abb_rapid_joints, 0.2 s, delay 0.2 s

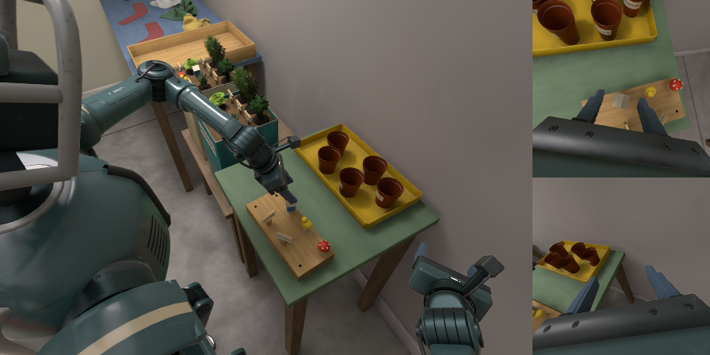R joints 86 78 -105 107 -130 15 39, 557 -342 203, 81 30 -50, 34 -94 -2, 82. L joints 82 31 -99 109 -124 63 55, 478 32 131, 40 -25 -88, -53 -85 0, 59. Torso joints 436. Base. Camera 136 -352 770, 37 54 -75, 79 -61 -5
T_ROB_R: MoveAbsJ [86.4,78.5,-105.4,107.2,-130.4,14.8,39.0], vmax, fine, tool0;
T_ROB_R: g_MoveTo 81.7;
T_ROB_L: MoveAbsJ [81.8,30.8,-98.6,109.1,-123.9,62.6,54.9], vmax, fine, tool0;
T_ROB_L: g_MoveTo 58.8;
Set_torso [436.2];
Set_base [0.0,0.0,0.0];

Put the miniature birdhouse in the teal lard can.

T_ROB_R: MoveAbsJ [86.7,78.6,-105.5,107.3,-130.0,14.9,38.7], vmax, fine, tool0;
T_ROB_L: MoveAbsJ [82.0,30.2,-98.9,108.9,-124.1,62.2,55.1], vmax, fine, tool0;
Set_base [0.1,0.1,0.0];
